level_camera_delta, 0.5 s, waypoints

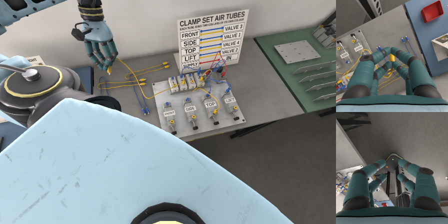R 671 362 -55, -14 99 0, -2 0 -100, 25, tips 19 -20 131, 19 21 131, -19 20 131, -19 -21 131. L -226 363 343, -9 93 -36, -98 -1 21, 0, tips 19 3 132, 19 -8 133, -19 -7 133, -19 7 132. Base. Head 35 67. Camera 716, 0 92 39, 100 0 0

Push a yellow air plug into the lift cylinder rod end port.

R500500500500500500499i500500500r500500500 L702473513514536494500t500492496i500513494m500512495r500488494 B500500500
